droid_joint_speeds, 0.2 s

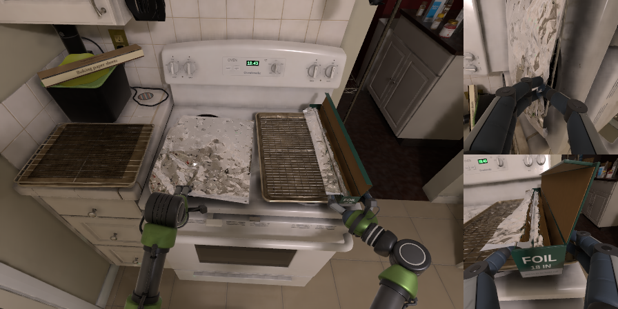R joints 38 -10 114 77 -82 25, 545 -340 58, 97 1 -24, 1 -100 0, 73, tips 0 -46 145, 12 44 147, -12 45 147. L joints -9 -8 129 -4 -101 9, 538 179 34, 87 3 -50, -50 -1 -87, 0, tips 0 4 146, 12 -5 148, -12 -4 147. Torso joints 613. Camera 112 3 702, 67 3 -74, 5 -100 0

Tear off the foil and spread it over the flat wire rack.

[0.37, -0.29, 0.50, -0.12, -0.57, 0.26, 0.42, 0.000, 0.000, 0.000, 0.000, 0.000, 0.000, 0.000, 0.000, 0.000, 0.00, 0.00, 0.00, 0.00, 0.00, 0.00, 1.00, 0.000, 0.000, 0.000, 0.000, 0.000, 0.000, 0.000, 0.000, 0.000, 0.000]
